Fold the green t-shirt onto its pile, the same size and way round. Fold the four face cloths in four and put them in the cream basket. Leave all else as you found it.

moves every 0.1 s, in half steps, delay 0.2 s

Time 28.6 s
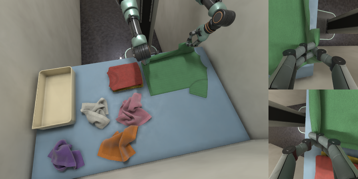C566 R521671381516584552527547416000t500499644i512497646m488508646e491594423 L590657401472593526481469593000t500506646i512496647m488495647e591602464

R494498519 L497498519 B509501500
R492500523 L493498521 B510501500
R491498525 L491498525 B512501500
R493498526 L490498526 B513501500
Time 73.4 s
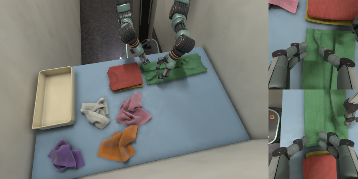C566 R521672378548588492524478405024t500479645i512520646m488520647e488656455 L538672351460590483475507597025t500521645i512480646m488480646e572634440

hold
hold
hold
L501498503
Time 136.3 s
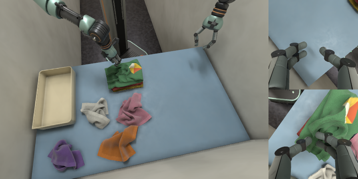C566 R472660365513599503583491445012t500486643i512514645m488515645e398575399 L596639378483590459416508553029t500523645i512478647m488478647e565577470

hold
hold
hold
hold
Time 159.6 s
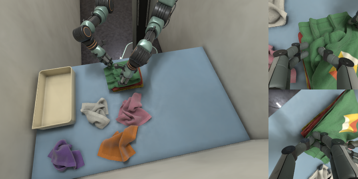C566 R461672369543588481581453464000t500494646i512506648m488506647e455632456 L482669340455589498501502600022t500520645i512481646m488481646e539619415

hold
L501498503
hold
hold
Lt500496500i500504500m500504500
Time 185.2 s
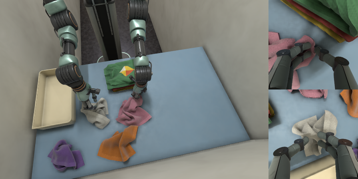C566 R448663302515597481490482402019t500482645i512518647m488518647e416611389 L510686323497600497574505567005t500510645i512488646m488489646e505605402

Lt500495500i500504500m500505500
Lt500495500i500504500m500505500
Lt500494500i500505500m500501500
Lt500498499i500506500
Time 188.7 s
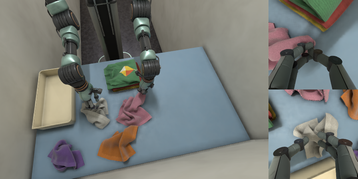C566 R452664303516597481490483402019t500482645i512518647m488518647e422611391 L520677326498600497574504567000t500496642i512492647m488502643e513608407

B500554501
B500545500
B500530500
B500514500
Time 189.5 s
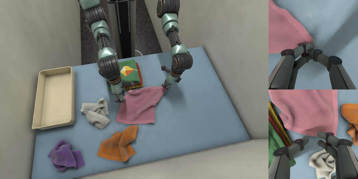C566 R485663310515597481491482402019t500482645i512518647m488518647e453611398 L553678333496600497574505568000t500496642i512494646m488502643e544608414

hold
hold
hold
hold
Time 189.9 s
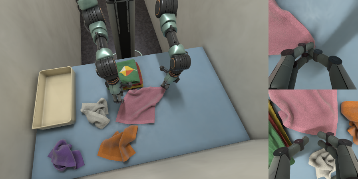C566 R484664310515597481491482402019t500482645i512518647m488518647e452611398 L552678333497600497574504568000t500496642i512494646m488502643e543608414

hold
hold
hold
R500496509505504496500 L497496489494506506500
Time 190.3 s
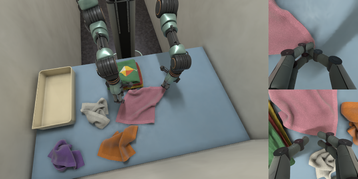C566 R485664310515597481491482402019t500482645i512518647m488518647e453611398 L552678333497600497574504568000t500496642i512494646m488502643e544608414

R500492516512508491500 L490496476488512509500
R498492520516512488500 L490494469485516510500
R499492518516512488500 L488494468487516511500t500480486
R501492519516510488500 L488494468486516513500i500517490
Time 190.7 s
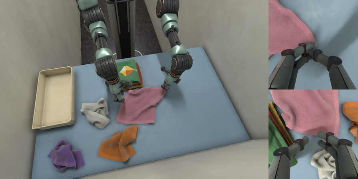C566 R485663312518597485487487402019t500482645i512518647m488518647e452611397 L551678331493600493576510564000t500495641i512498645m488502643e545608413

R501492519516510488500 L489496471484516512500
R498492520516512488500 L490494469484516512500t500506502i500498501m500496503
R499492518513510489500 L490494472487514511500t500508502i500497501m500495503
R500494513508506493500 L494496485492508507500t500506502i500498501m500496503
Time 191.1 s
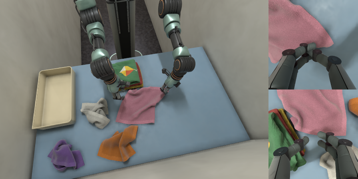C566 R485662315525597494479500402019t500482645i512518647m488518647e449611396 L549677323483597485582522553000t500494642i512498644m488502643e547606410

L497498496t500498498i500505498m500502499
Lt500496497i500506497m500503498
Lt500501500i500501499m500499501
Lt500505501i500497500m500495502
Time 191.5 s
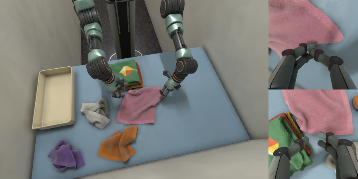C566 R485661318530595499474507404019t500482645i512518647m488518647e447611396 L547677319477595480584530546000t500498642i512497645m488501644e549604408

Lt500506502i500496501m500494503
Lt500506502 B502505500
Lt500506502m500494503 B506518500
Li500496501m500493503 B512533501
Lt500506502 B517546501
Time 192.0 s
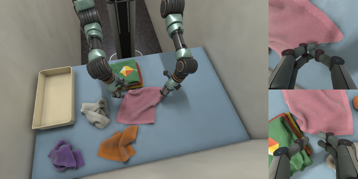C566 R486661318531595499474507404019t500482645i512518647m488518647e447611395 L548676319478595480584529546000t500499641i512497645m488501643e549604408

Lt500507502i500495502 B519552501
Lm500492504 B518552501
Lt500507502 B516545501
Lt500507502i500495502m500491504 B512533500
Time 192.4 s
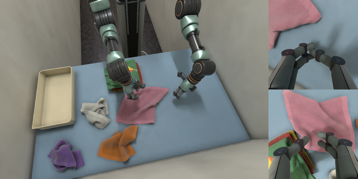C566 R508661315530595499474507404019t500482645i512518647m488518647e466611393 L570677316477595480583530546000t500500641i512497645m488502643e568604406

Lt500507502 B506516500
Lt500507502m500490504
hold
Lt500506502
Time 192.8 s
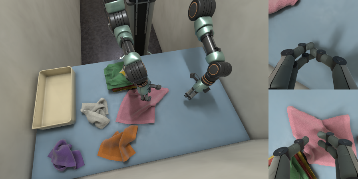C566 R521661314530596499474507404019t500482645i512518647m488518647e481612391 L583677315477595480583530546000t500502640i512493647m488502643e583604404

hold
Li500501500
Li500501499
Li500502499
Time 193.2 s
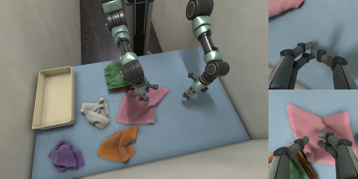C566 R519661314530595499474507404019t500482645i512518647m488518647e481611391 L581676315477595480584529546000t500502640i512492647m488503643e583604404

hold
hold
hold
Li500502500 B500499500
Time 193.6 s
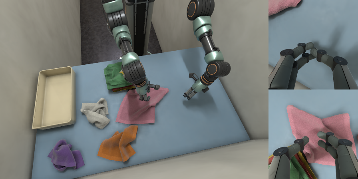C566 R520661314530595499474507404019t500482645i512518647m488518647e481611391 L582677315477595480583530546000t500502640i512493646m488503643e583604404

Lm500489505 B497490500
B493476500
Li500502499 B488461499
B486451499
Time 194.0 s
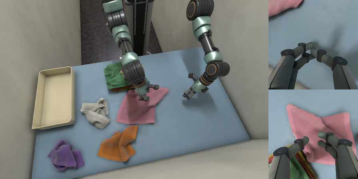C566 R518661314530596499474507404019t500482645i512518647m488518647e480611391 L580677315477595480583530546000t500502640i512494647m488503643e582604404

B485448498
B486452499
B489464499
B494479500
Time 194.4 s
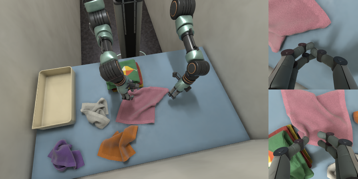C566 R494661315530595499474507404019t500482645i512518647m488518647e460612393 L556676316477595480584529546000t500502640i512494646m488503643e562604405

hold
hold
hold
hold
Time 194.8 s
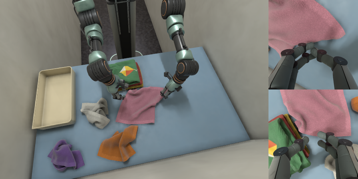C566 R487661316530595499474507404019t500482645i512518647m488518647e449611393 L549676317478595480584529546000t500502640i512494646m488503643e551604406

hold
hold
hold
hold
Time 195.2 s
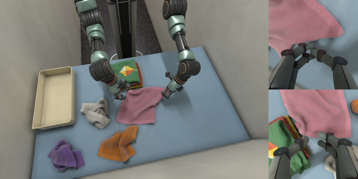C566 R488661316530595499474507404019t500482645i512518647m488518647e449611393 L550676317477595480584530546000t500502640i512494646m488503643e551604406

hold
hold
L502496508503500495500t500506502m500488505
L506496515507500492500t500510503i500498500m500484506
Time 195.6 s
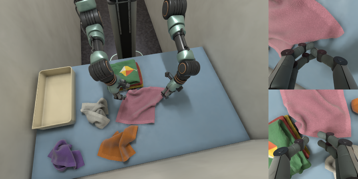C566 R487661315530595499474507404019t500482645i512518647m488518647e449611393 L550677317477595480584530546000t500502640i512494646m488503643e551604406

L508498518509500491500t500519504i500490501m500476506
L509498516510500490500t500525503i500485500m500475505
L507498515508500489500t500522502i500486500m500475503
L507498517508500490500t500511501m500487501
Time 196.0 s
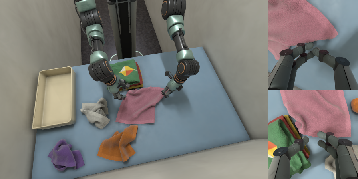C566 R487661316530595499474507404019t500482645i512518647m488518647e449611393 L551677319482597485585523547005t500512643i512490647m488491647e550604406

L504500518509500491500t500503501m500494500
L503500515510500490500t500499501m500499499
L502500513508500489500m500501499
L501500514508500490500t500498500m500502499
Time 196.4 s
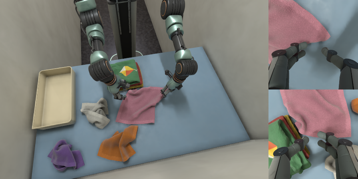C566 R487661316530595499474507404019t500482645i512518647m488518647e449611393 L553677322490599491586513549034t500528644i512479646m488474648e549604406

L500500513508500490500t500498500
L497502514508500490500t500498501m500502500
L497506514506500494500
L497512514
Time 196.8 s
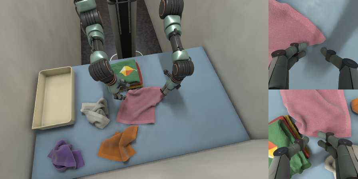C566 R487661316530595499474507404019t500482645i512518647m488518647e449611393 L553678325497600497587504549031t500526645i512478646m488476647e547603405

L497518514t500499500
L497526514
L497530514t500499500m500501499
L498532512t500499500
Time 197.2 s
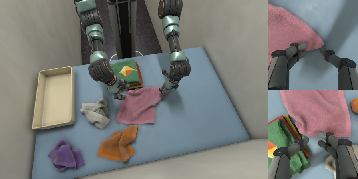C566 R487661316530595499474507404019t500482645i512518647m488518647e449611393 L552681327499600499587501549030t500524645i512478646m488477647e546604405

L500518509
hold
Lm500500501
Li500499500
